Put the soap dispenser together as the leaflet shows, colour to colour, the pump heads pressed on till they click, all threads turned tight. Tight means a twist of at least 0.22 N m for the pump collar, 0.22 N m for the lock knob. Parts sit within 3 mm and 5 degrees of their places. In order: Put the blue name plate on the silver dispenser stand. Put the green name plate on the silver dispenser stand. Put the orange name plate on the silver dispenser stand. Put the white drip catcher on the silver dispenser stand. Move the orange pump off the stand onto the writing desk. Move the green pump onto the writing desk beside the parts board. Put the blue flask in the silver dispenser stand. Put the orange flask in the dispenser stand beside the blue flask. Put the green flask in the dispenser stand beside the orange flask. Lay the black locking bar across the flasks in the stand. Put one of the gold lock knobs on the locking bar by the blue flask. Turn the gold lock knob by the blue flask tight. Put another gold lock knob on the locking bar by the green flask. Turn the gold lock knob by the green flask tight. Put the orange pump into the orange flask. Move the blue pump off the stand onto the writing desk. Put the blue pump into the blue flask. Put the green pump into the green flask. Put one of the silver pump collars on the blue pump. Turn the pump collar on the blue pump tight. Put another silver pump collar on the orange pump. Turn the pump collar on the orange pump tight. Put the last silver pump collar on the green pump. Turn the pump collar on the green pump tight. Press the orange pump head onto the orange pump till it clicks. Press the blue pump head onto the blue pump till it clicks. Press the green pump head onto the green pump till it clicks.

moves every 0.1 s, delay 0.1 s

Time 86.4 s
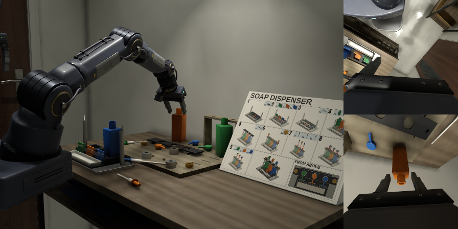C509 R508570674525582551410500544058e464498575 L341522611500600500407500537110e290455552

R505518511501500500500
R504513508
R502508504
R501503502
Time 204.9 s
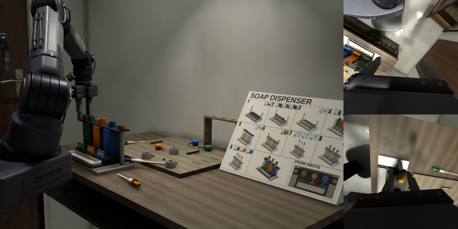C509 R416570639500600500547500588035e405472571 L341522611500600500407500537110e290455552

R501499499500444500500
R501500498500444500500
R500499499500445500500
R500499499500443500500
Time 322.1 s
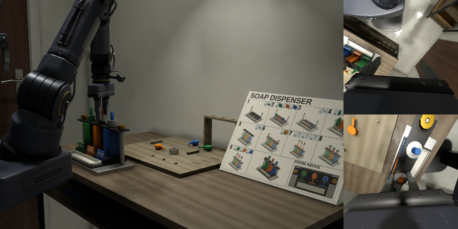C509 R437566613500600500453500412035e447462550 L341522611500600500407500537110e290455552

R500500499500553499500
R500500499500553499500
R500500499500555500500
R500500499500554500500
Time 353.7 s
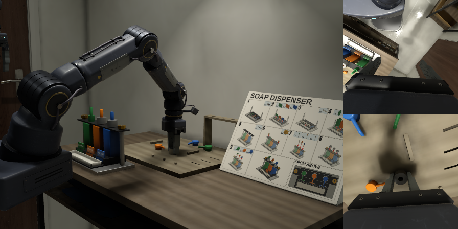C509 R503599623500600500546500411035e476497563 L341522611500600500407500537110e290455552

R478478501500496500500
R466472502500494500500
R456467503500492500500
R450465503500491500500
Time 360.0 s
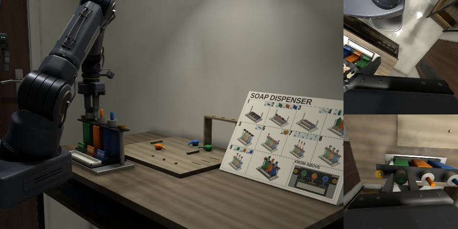C509 R425565627499600499568500426035e445469562 L341522611500600500407500537110e290455552

R499500499500558499500
R500500499500559500500
R500500499500559500500
R500500499500559500500
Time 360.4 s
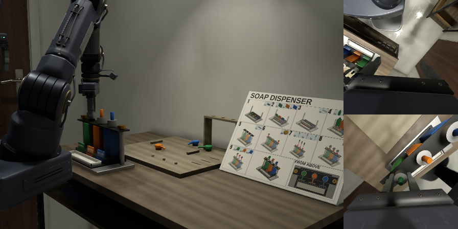C509 R425566627499600500492500400035e439466561 L341522611500600500407500537110e290455552

R500500499499559500500
R500500499499559500500e478497502
R500500499499558500500
R499500499500558500500
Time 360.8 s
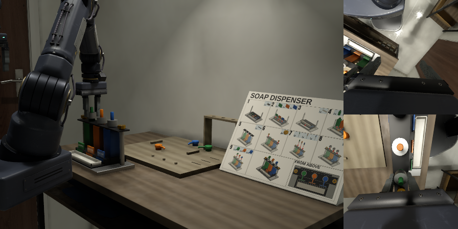C509 R425566627499600500421499439035e431465562 L341522611500600500407500537110e290455552

R500500499500559500500
R500500499499559500500
R500500499499559500500
R500500499500559500500
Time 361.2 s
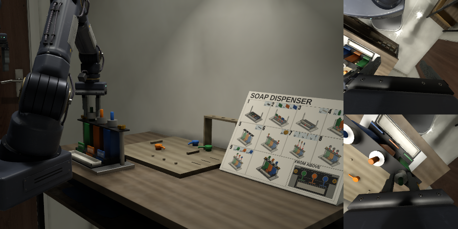C509 R425566627500600499401500517035e423464562 L341522611500600500407500537110e290455552

R500500499500559500500
R500500499500559500500
R500500499500560500500
R500500499500558500500e474505504
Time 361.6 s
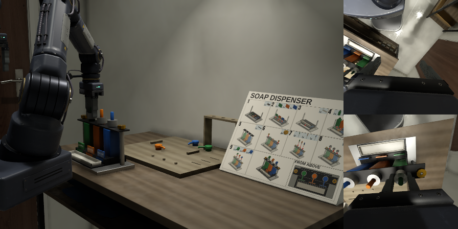C509 R425566627500600500446500584035e415464563 L341522611500600500407500537110e290455552

R500500499499559500500
R500500499499558500500
R500500498499558500500
R500500498499560500500
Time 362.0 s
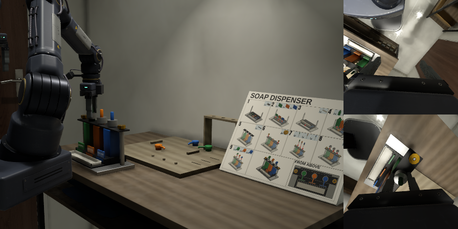C509 R425566627499600500527500596035e405466564 L341522611500600500407500537110e290455552

R500500498499555500500
R500500498499534500500
R500500498500514500500
hold
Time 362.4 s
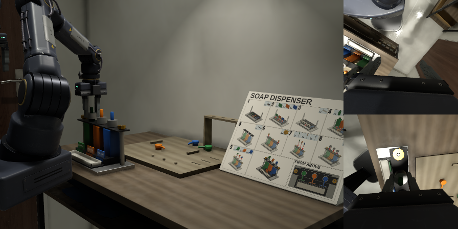C509 R425566627500600500578500563035e397469565 L341522611500600500407500537110e290455552

hold
R500499499
hold
R500499499499499500510
R500499499499500500509
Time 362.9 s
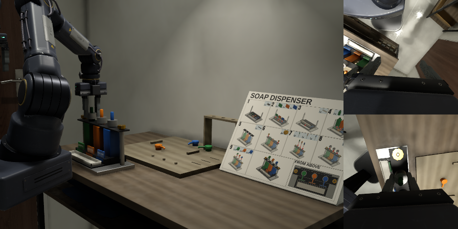C509 R425566627500600500579500562035e397469565 L341522611500600500407500537110e290455552

R500499498500500500500
hold
hold
hold
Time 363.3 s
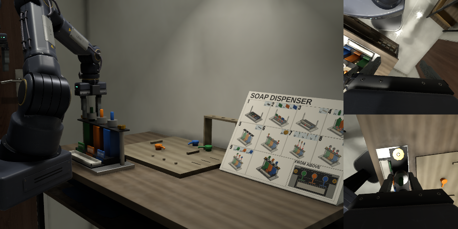C509 R425566627500600500578500562044e396469565 L341522611500600500407500537110e290455552

R501500499500488501500
R501500499500467501500
R501499499500451500500
R500499499500444500500
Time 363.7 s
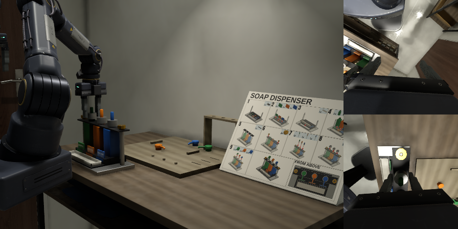C509 R425566627499600499565501576044e399468565 L341522611500600500407500537110e290455552

R500499499501443500500e520494498
R500499499501443501500
R501500499500444500500
R501500499500444500500
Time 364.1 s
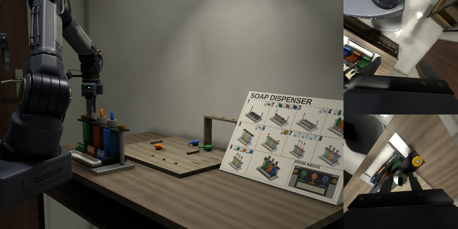C509 R425566627500600500491500600044e408465563 L341522611500600500407500537110e290455552

R500499499500445500500
R500499498500443501500
R500499499500444501500
R501500499500444501500
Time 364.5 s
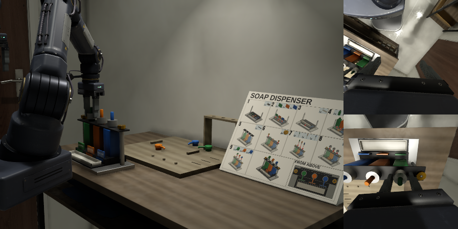C509 R425566627500600499422500563044e417464562 L341522611500600500407500537110e290455552

R500499499501445500500
R500499499501443500500e517501499
R500499499500443500500
R501500499500443500500
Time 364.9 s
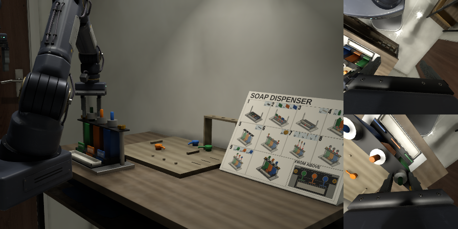C509 R425566627500600500401500488044e425464562 L341522611500600500407500537110e290455552

R500500499500443500500
R500499498500443501500
R500499499500444501500
R501499499501444500500
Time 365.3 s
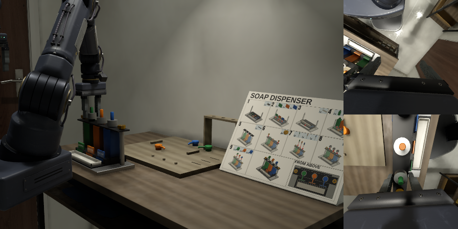C509 R425566627500600499440499420044e433465562 L341522611500600500407500537110e290455552

R500500499501444500500
R500499499500444500500e514504500
R500499499500455500500
R500499499500476500500
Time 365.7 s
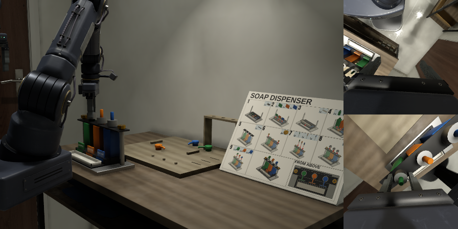C509 R425566627500600499515499401044e440467562 L341522611500600500407500537110e290455552

hold
hold
R500500499500501501487
hold
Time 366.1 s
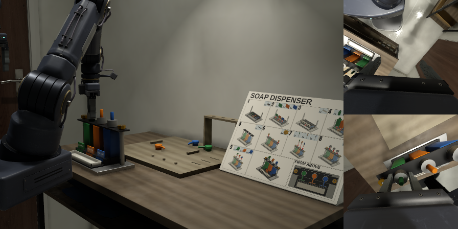C509 R425566627500600499535499406044e441468562 L341522611500600500407500537110e290455552

hold
hold
R500499499
hold
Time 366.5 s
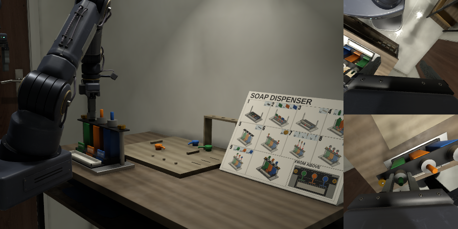C509 R425566627499600499535500406035e442468562 L341522611500600500407500537110e290455552

R500499499500512499494
R500499499500532499500
R500499499500548500500
R500499499500555500500
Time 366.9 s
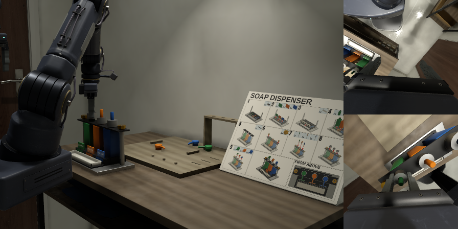C509 R425566627499600499507499400035e440467562 L341522611500600500407500537110e290455552

R500499499500556499500
R500499499499555499500
R500499499499555500500e479497501
R500499498500557500500
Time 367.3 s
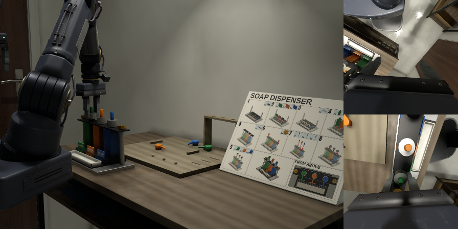C509 R425566627500600500434499425035e434465562 L341522611500600500407500537110e290455552

R500499498500556500500
R500499499499556500500
R500499499499556500500
R499499499499556500500
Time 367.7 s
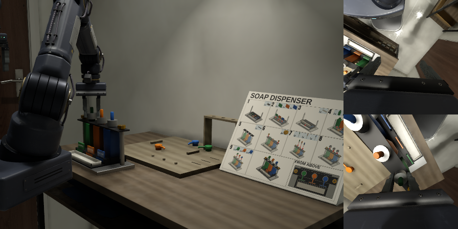C509 R425566627500600500400500495035e425464562 L341522611500600500407500537110e290455552

R499499499500555500500
R500499499500556500500
R500499499500555500500
R500499499500556500500
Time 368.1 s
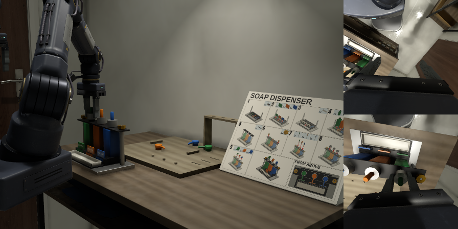C509 R425566627500600500426500567035e417464563 L341522611500600500407500537110e290455552

R500499499500555500500e477504503
R500499499500556500500
R500499499500555500500
R500499499500556500500
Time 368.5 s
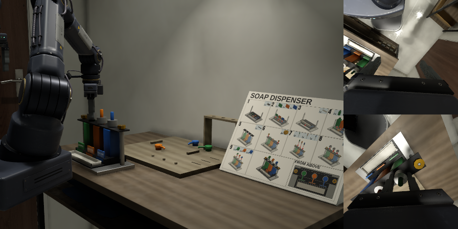C509 R425567627500600499495501600035e408466563 L341522611500600500407500537110e290455552

R500499498500556500500
R500499498500555500500
R500499498500556500500
R500500499499555500500e476512506
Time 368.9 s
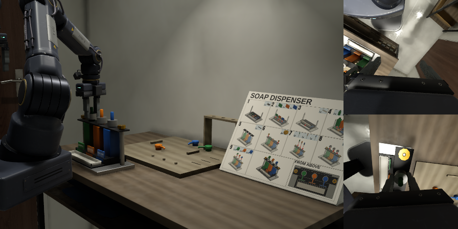C509 R425567627500600500568500574035e400468564 L341522611500600500407500537110e290455552

R500500499499555500500
R500500499499556500500
R500499498500544500500
R500499498500523500500
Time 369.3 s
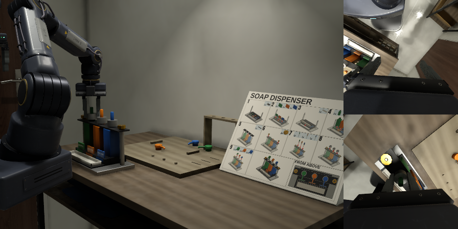C509 R425567627500600500600500505035e390473567 L341522611500600500407500537110e290455552

hold
hold
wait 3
R501499498
hold
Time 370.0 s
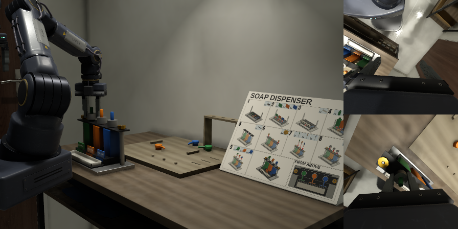C509 R425567627500600500600500494035e388474567 L341522611500600500407500537110e290455552

hold
hold
R500499498500500500510
R500499498500500500509
hold
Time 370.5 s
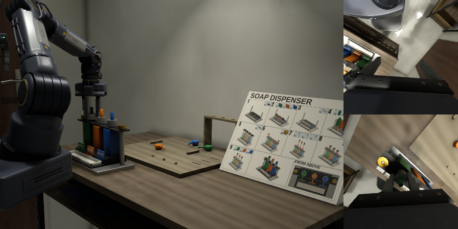C509 R425567627500600500600500494035e389474567 L341522611500600500407500537110e290455552

hold
hold
hold
R501500499500489500500
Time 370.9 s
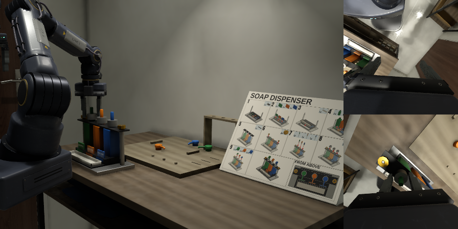C509 R425567627500600500600500494044e388474566 L341522611500600500407500537110e290455552

R501500499500468501500
R501499499500452501500
R501499499500447500500
R500499499500446500500e517492497
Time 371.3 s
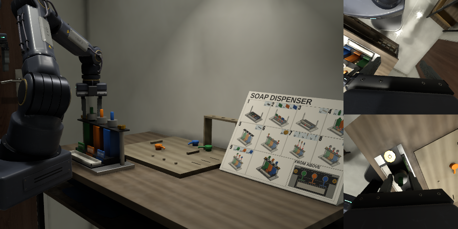C509 R425567627499600499592501540044e393471566 L341522611500600500407500537110e290455552

R500499499501446500500
R500499499500445500500
R501499499500446500500
R501500499500445501500
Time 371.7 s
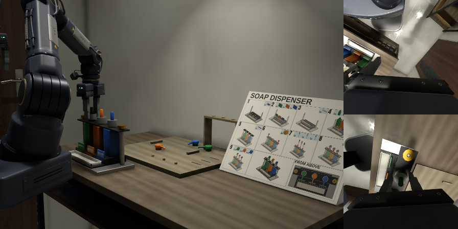C509 R425567627500600499538501593044e401468564 L341522611500600500407500537110e290455552

R500500499500445501500
R500499499500445501500
R500499499501446500500
R501499498501447500500
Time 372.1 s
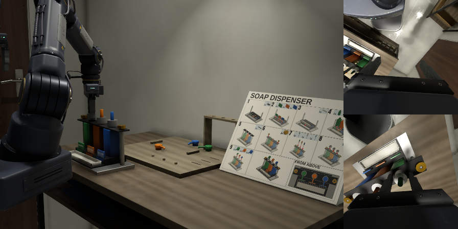C509 R425567627500600499462501593044e411465564 L341522611500600500407500537110e290455552

R500499498500445500500
R501499499500446501500
R500500499500445501500e518500500
R500499499500447500500
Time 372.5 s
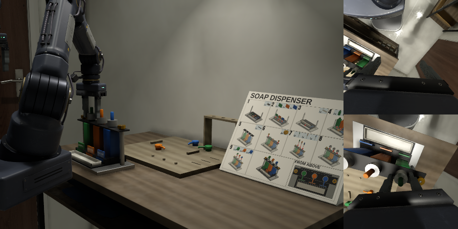C509 R425567627499600500408500539044e420464562 L341522611500600500407500537110e290455552

R500499499500447500500
R501499499500446500500
R501500499501445501500
R500500499501446501500
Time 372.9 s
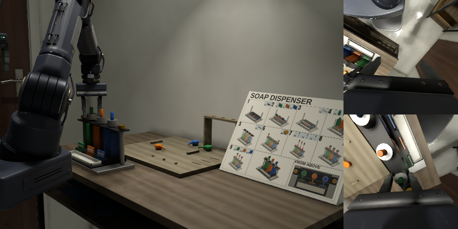C509 R425567627500600499407500464044e427464562 L341522611500600500407500537110e290455552

R500500499500446500500
R500499499500445500500
R500499499500446500500
R500499499501447500500
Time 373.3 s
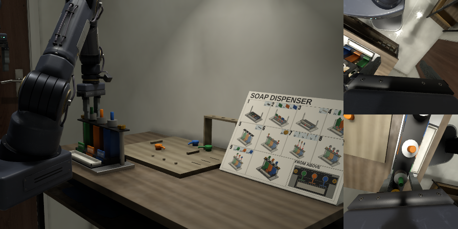C509 R425567627500600499459499409044e435466562 L341522611500600500407500537110e290455552

R500499499501447501500e513504500
R500499499500458501500
R500499499500477500500
hold
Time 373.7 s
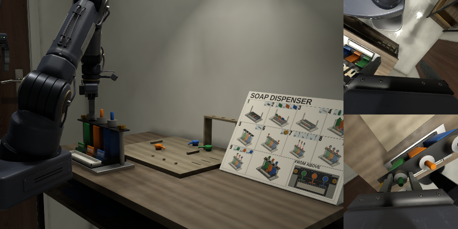C509 R425567627499600499523500403044e440467562 L341522611500600500407500537110e290455552

hold
R500500499500501500487
hold
hold
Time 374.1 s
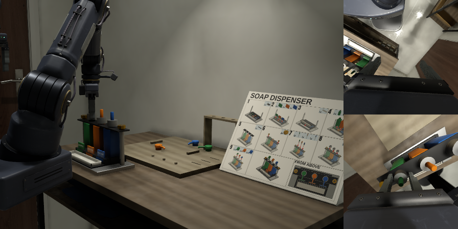C509 R425567627500600499525499403044e441467562 L341522611500600500407500537110e290455552

hold
hold
hold
hold
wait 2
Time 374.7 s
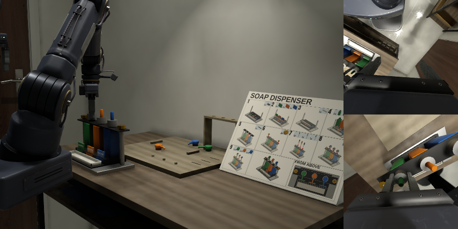C509 R425567627500600499524499403035e441467562 L341522611500600500407500537110e290455552

R500499498500500500495
R500499498500512500500
R500499499500533500500
R500499499500549500500
R500499499500554499500
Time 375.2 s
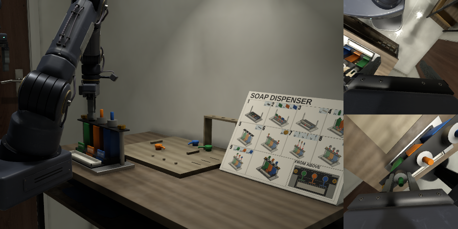C509 R425567627499600500495500400035e439467562 L341522611500600500407500537110e290455552

R500499499499555499500
R500499499499555500500
R500499499500556500500
R500499498500556499500
